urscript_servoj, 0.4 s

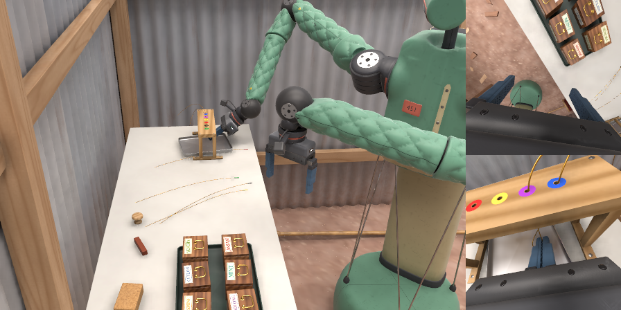R joints 58 121 -103 131 -2 -45 116, 345 -795 824, 57 -56 -60, -71 -71 0, 1. L joints 94 15 -80 88 -87 101 -107, 782 -114 1092, 0 0 -100, 0 -100 0, 110. Torso joints 616. Camera 1665 442 1740, -67 -56 -49, -65 76 0
servoj([1.0048, 2.1132, -1.7948, 2.2801, -0.0367, -0.7825, 2.0162]) # right
rq_move(253) # right
servoj([1.6382, 0.2665, -1.3977, 1.5366, -1.5148, 1.7600, -1.8608]) # left
rq_move(0) # left
set_torso([0.616])

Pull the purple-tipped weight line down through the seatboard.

servoj([1.0033, 2.1130, -1.7925, 2.2798, -0.0333, -0.7816, 2.0146]) # right
rq_move(227) # right
